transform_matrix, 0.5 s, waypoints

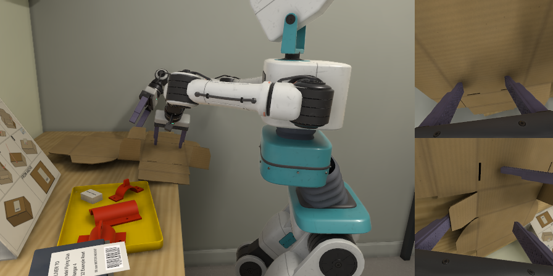R 655 -287 879, 30 59 -75, -22 81 55, 128. L 501 -254 824, 25 -54 -80, 96 24 14, 90. Base. Camera 181 967 1201, 12 -96 -27, -99 -14 3
right matrix: -0.929 -0.216 0.300 0.655 0.003 0.807 0.590 -0.287 -0.370 0.549 -0.749 0.879; gripper: 0.128
left matrix: -0.120 0.960 0.252 0.501 0.808 0.242 -0.537 -0.254 -0.577 0.139 -0.805 0.824; gripper: 0.090
base: 0.000 0.000 0.000

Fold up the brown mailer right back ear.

right matrix: -0.963 -0.134 0.236 0.650 0.062 0.737 0.673 -0.247 -0.264 0.663 -0.701 0.899
left matrix: -0.210 0.966 0.151 0.505 0.791 0.258 -0.555 -0.254 -0.575 0.004 -0.818 0.804
